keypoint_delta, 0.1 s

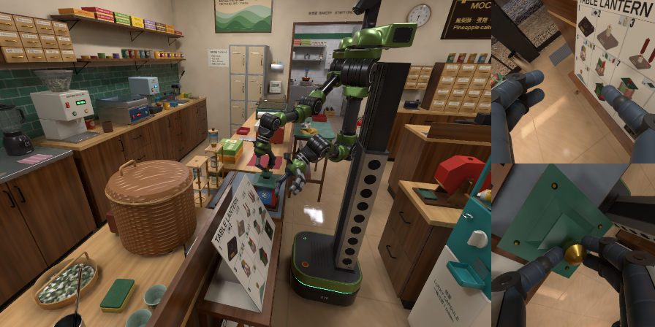R 115 504 1037, 25 96 15, 82 -29 49, 19, tips 0 -19 145, 12 17 146, -12 17 146. L 156 450 729, -45 44 -78, -61 49 62, 65, tips 0 41 145, 12 -40 146, -12 -40 146. Base. Camera 1611, 1 42 91, 100 -1 0

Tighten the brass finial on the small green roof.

R496500508518496498496505473t500512496i500493497m500492497 L500500500503498497497502503t500500500i500500500m500500500 B500500500
